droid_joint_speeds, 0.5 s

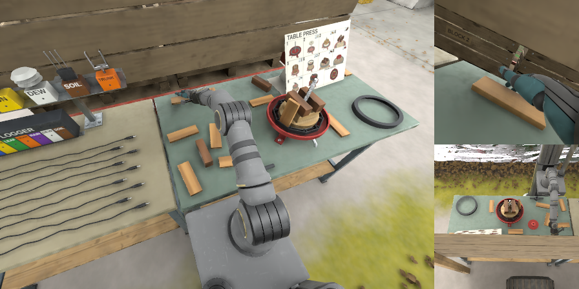R joints 6 63 7 60 72 13 -59, 736 53 5, 25 38 -89, 97 -10 23, 7, tips 58 74 73, 24 90 101, 5 96 107. Torso joints 477. Base. Camera 8 134 638, 54 -20 -82, -34 -94 0

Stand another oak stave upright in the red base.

[-0.05, -0.33, -0.16, 0.41, -0.08, 0.16, 0.16, 0.92, 0.000, 0.000, 0.000, 0.000, 0.000, 0.000, 0.000, 0.000, 0.000, 0.000, 0.000, 0.000, 0.000]
